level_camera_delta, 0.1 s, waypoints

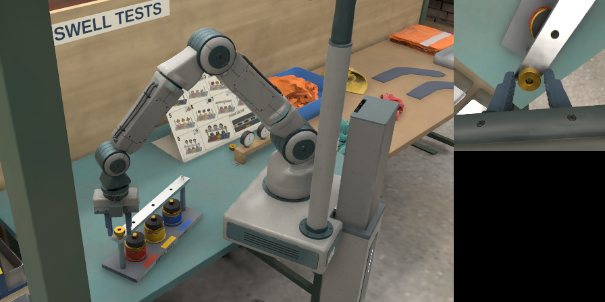R -261 979 1180, 0 100 0, 100 0 10, 37. Base. Camera 1967, 1 53 85, 100 -2 0

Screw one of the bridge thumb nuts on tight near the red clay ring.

R500500500500417500500 B500500500
